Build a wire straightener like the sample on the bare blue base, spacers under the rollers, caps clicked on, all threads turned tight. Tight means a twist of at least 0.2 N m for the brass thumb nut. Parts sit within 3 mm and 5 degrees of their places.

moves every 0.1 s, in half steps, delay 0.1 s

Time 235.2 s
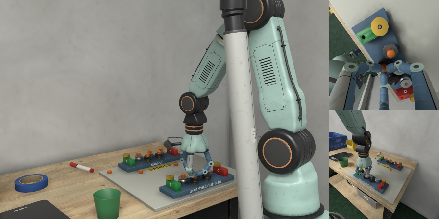C511 R522610536500600500539500592010t500487632i512506633m489506633e564480500

Rt500509494i487493490m513493489
Rt500510493i486492489m514492488
Rt500510492i486492488m515492487
Rt500511492i485492488m516491487
Ri484491487m516491486
hold
hold
R500500500
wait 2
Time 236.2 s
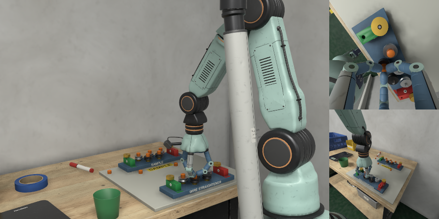C511 R522610536500600500539500592010t500487633i511506633m489506633e564480500

hold
Rt500507495i490495492m510494492
Rt500501499i498499499m502499499
Rt500498500i501501500m499501500
Rt500496500i504502500m496502500
Rt500494500i505503500m495503500
Rt500496500
hold
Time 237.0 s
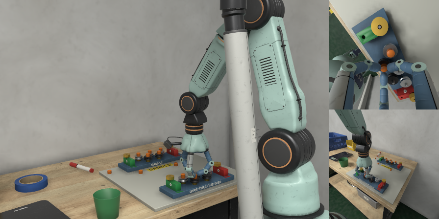C511 R522610536500600500539500592018t500482633i515508633m485508633e564480500

hold
R500496500
R500484500
R498474510500496500500t500498500i501501500m498501499
R491476533500488500500
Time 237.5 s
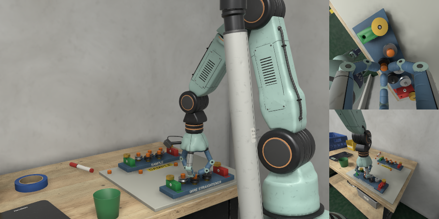C511 R522608536500600500539500592021t500481632i516509633m484509633e565480499

R486482560500480500500
R479492584500472500500
R477498595500464500500
R479500596500462500500
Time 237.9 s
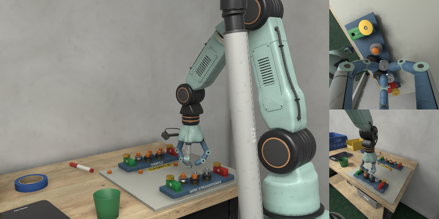C511 R519604548500600500525500597025t500480632i517510633m482510632e563481503

R479500596500462500500
R477502595502462500500
R476506597502462500500
R479510596502464500500
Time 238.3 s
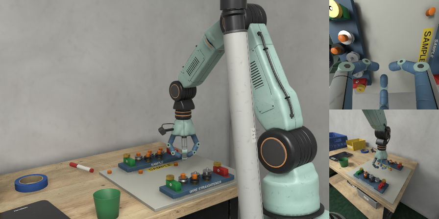C511 R514604569500600499496501600025t500480632i517510633m482510632e555487516

R480516590502464500500
R480526580502462500500
R485532564502464500500
R490532541502472500500
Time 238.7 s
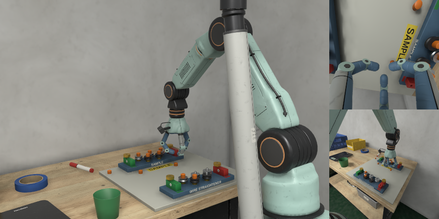C511 R510608589500600499469500595025t500480632i517510633m482510632e548496529

R496528520502480500500
R499518506
R500508500500498500500
R500504500
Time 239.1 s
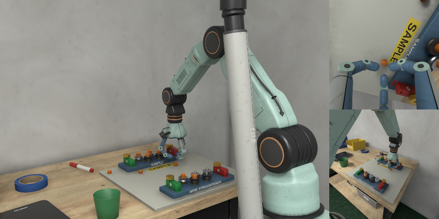C511 R509613595500600500454500589025t500480632i517510633m482510632e546501534

R500502500
hold
hold
hold
R500508500
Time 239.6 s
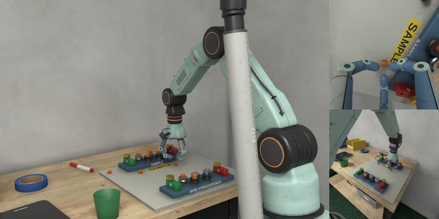C511 R509614595500600500454500589025t500480632i517510633m482510632e546501535

R500518500
R500520502
R500516502
R500514500
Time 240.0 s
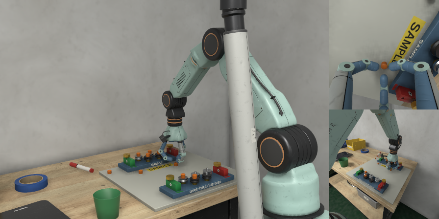C511 R509617595500600500455500589025t500480632i517510633m482510632e545502536

R500512500
R500510500
R500506500
hold
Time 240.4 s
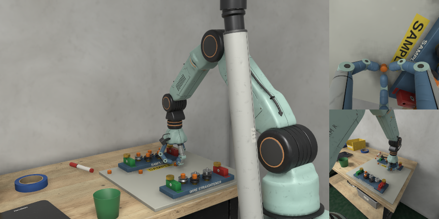C511 R509620595500600500455500589025t500480632i517510633m482510632e544503537

hold
Rt500505500i495497500m504498500
hold
Rt500505500m504498500
Rt500504500i495497499m504498500
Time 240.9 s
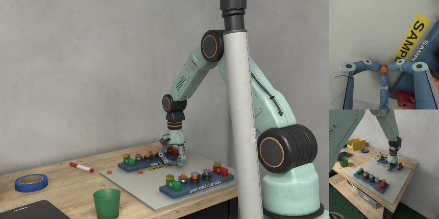C511 R509620595500600500455500589019t500483632i514508633m484509632e544503537

Rt500504500i495497499m504498500
Rt500504500i495497500m504498500
Rt500501499i498499498m502499498
Rt500502497i495497496m505497496
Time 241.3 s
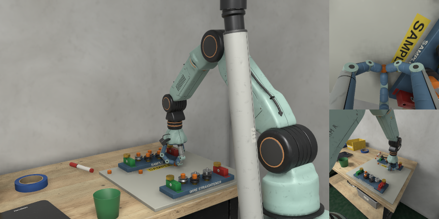C511 R509620595500600500455500589011t500486633i511506633m487507633e544503537

hold
Ri496498497m504498497
Rt500503498
Rt500504498i495498497m505497497
Ri494497496m506497496
R500496500500498500500
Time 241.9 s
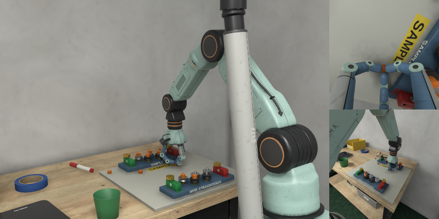C511 R509620595500600500455500589011t500486632i510506632m488507632e544503537

R500484500t500505497i493496495m507496495
R502462490502496500500
R507438475500494500500t500506496i491495494m509495494
R514432452500492500500
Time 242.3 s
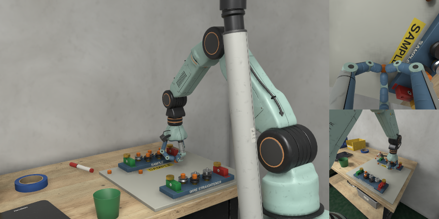C511 R509614593500600501452499588010t500486632i510506632m488507632e545501535

R522446429500492500500t500507495i490495493m510494493
R528466414498492500500t500508495i489494492
R529482408498492500500i489494491m511493491
R530492404500492500500t500509494i488494490
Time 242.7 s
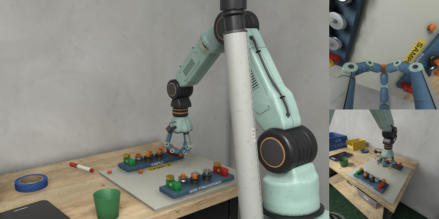C511 R514604577500600501447499585010t500486632i510505632m488507632e552490522

R530498402500492500500i487493490m512492491
R529502408498494500500
R528504412498492500500t500511493i486493489m513491489
R523506427498492500500t500511492i485492488m514491488
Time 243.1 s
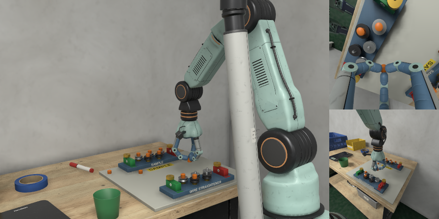C511 R520604557499600501443499582010t500486632i511505632m488507632e560483508

R517508448
R511510467498498500500t500510493i487493490m512492490
R505508485t500508495i489495492m509493493
R501504494
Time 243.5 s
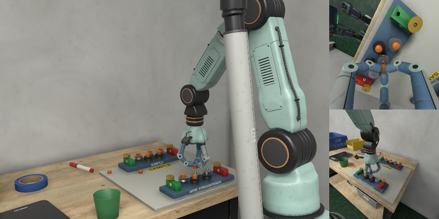C511 R524605547499600501440499580010t500486632i511505632m488507632e565480502

hold
R500502500
hold
hold
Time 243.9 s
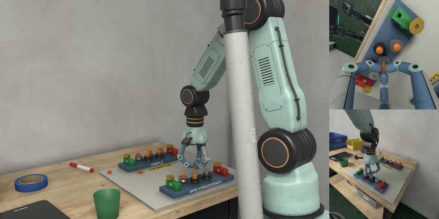C511 R524606546500600500440499580010t500486632i510505632m488507632e565480502

hold
R500502500
R498506500
R498508500
R500508500
R500510500
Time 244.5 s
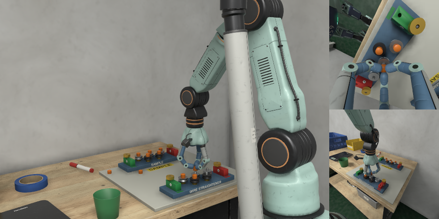C511 R524607546500600500440500580010t500486632i510505632m488507632e564481502

R500510500
R500510500
R500510500
R500510500
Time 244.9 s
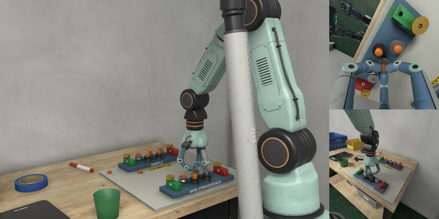C511 R524609546500600500440500580010t500486632i510505632m488507632e563481504

R500510500m509492493
R500514500t500509494i488494491m510491491
R500518500t500510493i487493490m512490490
R500520500t500511493i485493489m513489489
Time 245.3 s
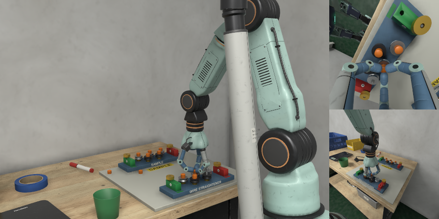C511 R524610546499600501440499580010t500486632i511505632m488507632e562481505

R500522500i485492489m515492490
R500524500
hold
R500520500
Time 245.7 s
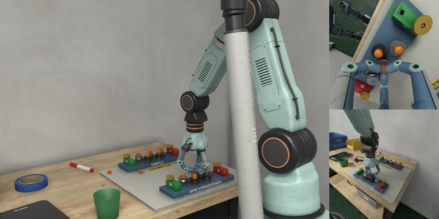C511 R524611546499600501440499580011t500486630i511505631m488507631e562482505

R500516500
R500510500
R500506500
R500502500
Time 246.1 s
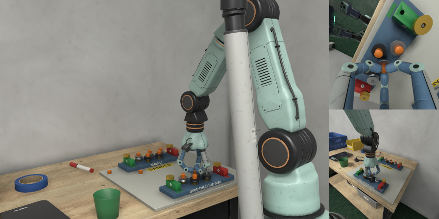C511 R524610546499600501440499580011t500486631i511505631m489508631e562482505

R500498500
R500496500
Rt500509494i486493490m512492490
Rt500507495i488495492m510493492
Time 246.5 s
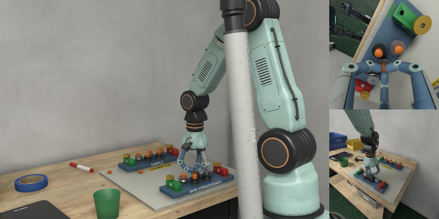C511 R524610546500600500440499580010t500487632i511505632m489507632e562481504

Rt500508494i487494490m511492490
Rt500510493i486493488m513492489
Rt500511492i484492487m514491487
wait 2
Rt500506496i491496494m508495494
Rt500500501i499500500m501500500
Rt500498500i502501500m498501500
Rt500495500i504502500m496502500
Rm496502500
Ri504503500
hold
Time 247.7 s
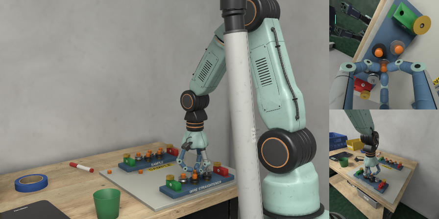C511 R524610546499600500440499580018t500482632i514507633m486509633e562481504

Rm499500500
R498494500
R498482500
R484476511500500498500i500501500m499500500
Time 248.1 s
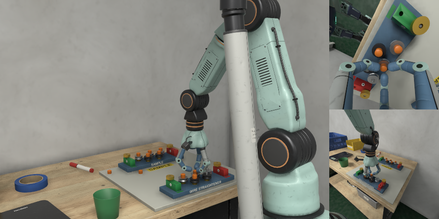C511 R523609546500600500440499580021t500482632i516509633m485509633e562481504

R456480528
R428488543
R414496552
R407500555
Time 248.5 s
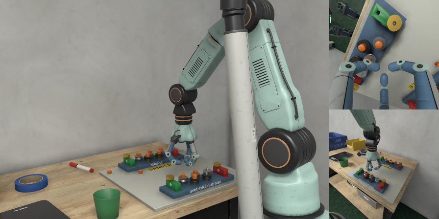C511 R512605553501600500440500580021t500481632i516509633m484509633e559483506

R407500555
R407502555
R407506557
R409514555
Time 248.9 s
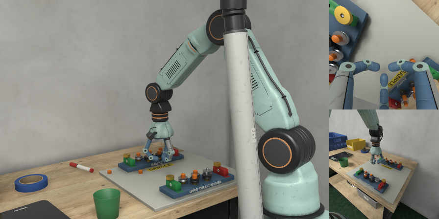C511 R492605565501600500440501580021t500481632i516509633m484509633e546490517

R416524550
R435532538
R460536525
R481530513
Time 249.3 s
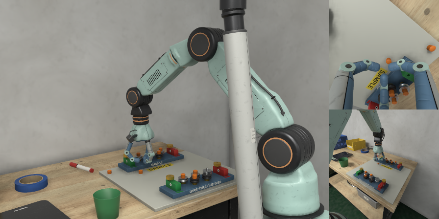C511 R476610574501600500440501580021t500481632i516509633m484509633e533502526

R493518505
R498510502
hold
hold
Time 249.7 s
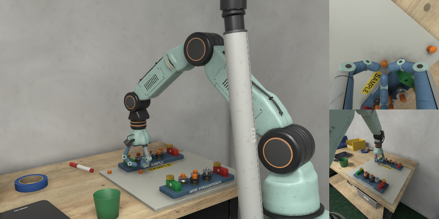C511 R474614575500600500440500580021t500481632i516509633m484509633e530505528

hold
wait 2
R500508500498498500500
R502516500
R502518502
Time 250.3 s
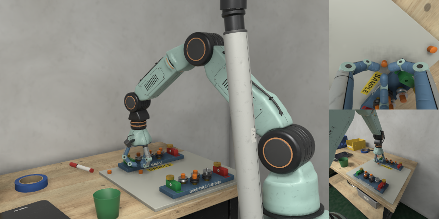C511 R474615575500600500439500580021t500481632i516509633m484509633e530506528

R502514500
R500512500
R500512500
R500508500
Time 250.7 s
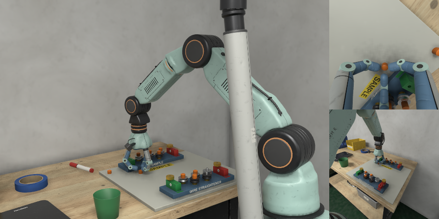C511 R475618576501600499439501579021t500481632i516509633m484509633e529507529

R500506500
hold
Rt500505500i496497500m504497500
hold
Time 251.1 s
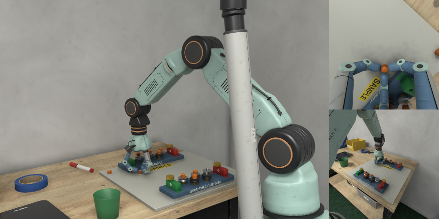C511 R475620576501600499439501579021t500481632i516509633m484509633e529508530

Ri496497500m505497500
Rt500504500i495498500m505498500
Rt500504500i495498500m505498500
Rt500504500i500500499m500500499
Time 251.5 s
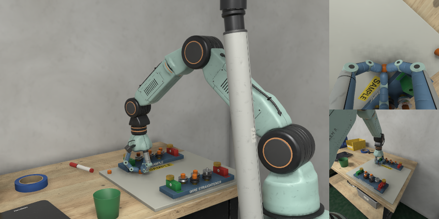C511 R475619576501600499439501579011t500487632i512507633m488507633e529508529

Rt500502498i496498497m504498497
Rt500503497i494497495m506497495
Rt500503497i493496496m508496496
Rt500504497i492496495m508496495
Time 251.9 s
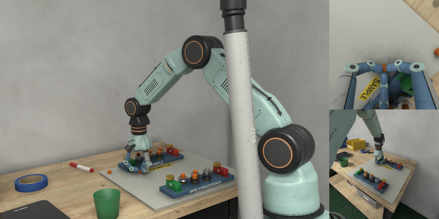C511 R475619576500600500439501579010t500488633i512506633m488506633e529508529

Rt500505497i491496495m509496495
Rm510495494
Rt500506496i490495494
R500500500t500507495i489495493m511494493
R500494500
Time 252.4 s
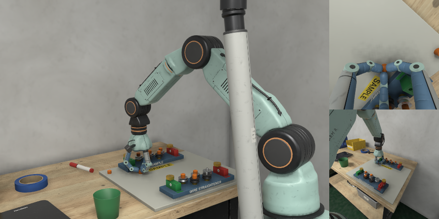C511 R475619576500600500439501579010t500488633i512506633m488506633e529508529

R502484498i488494492m512494492
R502468498502500502500t500508494i487494491m513494491
R516456491502506502500t500509494m514493490
R537444479500514500500t500509493i486493490m515493489
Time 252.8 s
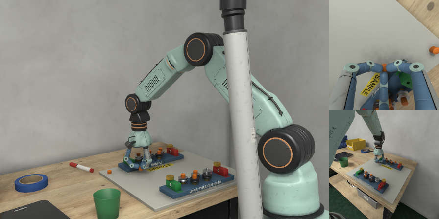C511 R475614575499600500439499580010t500488633i512506633m488506634e530506528

R557448469498522500500t500510493i485493489
R569460463500530500500t500510492i484492488m516492488
R576476458500534498500
R578484457498536498500t500511491i483492487m517491486
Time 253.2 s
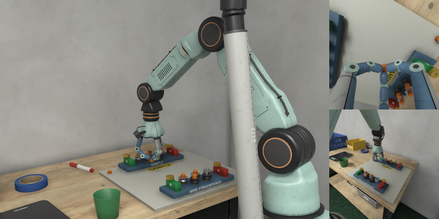C511 R488605568499600501455499589010t500488633i512506633m488506634e540495521

R578492457498536500500
R578496457498536500500t500512491i482491486m518491485
R580498455498536498500
R580500457500536498500
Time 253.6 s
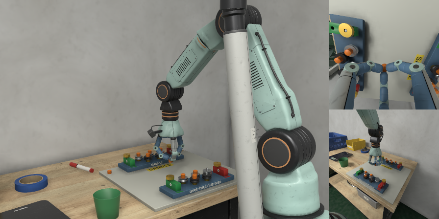C511 R505603559499600500481500598010t500488633i512506633m488506634e552486513

R580502457500536500500
R578504457498536500500
R573504460498534498500
R564504464500536498500
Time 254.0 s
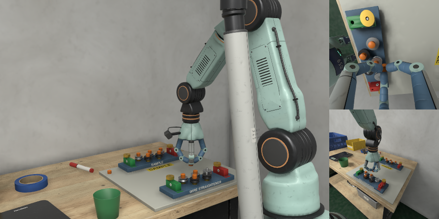C511 R523604549499600500508500600010t500488633i512506633m488506634e563481504

R551506471500532498500
R535506480498524498500
R521506488498516500500
R511506494500508500500
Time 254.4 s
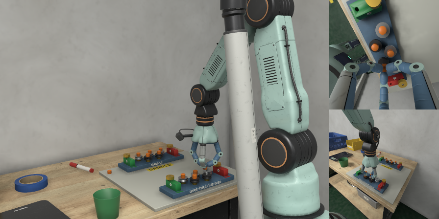C511 R532605544500600500529500596010t500488633i512506633m488506634e569479497

R504506499
hold
R500500500
hold
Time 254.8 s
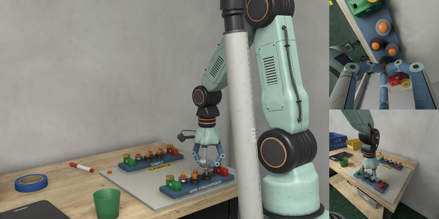C511 R533606543500600500531500595010t500488633i512506633m488506634e569479497

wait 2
R500502500
R502506502
R502508502
R500508502
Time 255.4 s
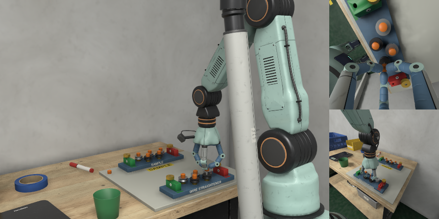C511 R534606544500600500531500595010t500488633i512506633m488506634e569479497

R500510500
R500510500
R500510500
R500510500
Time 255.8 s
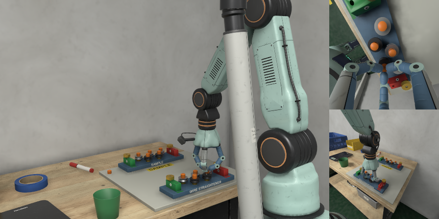C511 R534608544500600500531500595010t500488633i512506633m488506634e568479499

R500510500
R500510500
R500514500
R500516500
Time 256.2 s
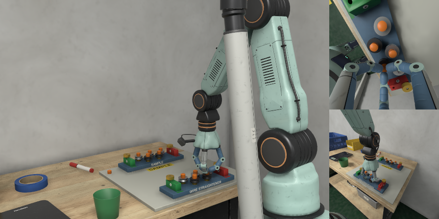C511 R534609544500600500531500595010t500488633i512506633m488506633e567480500

R500520500
R500524500
R502524500
hold
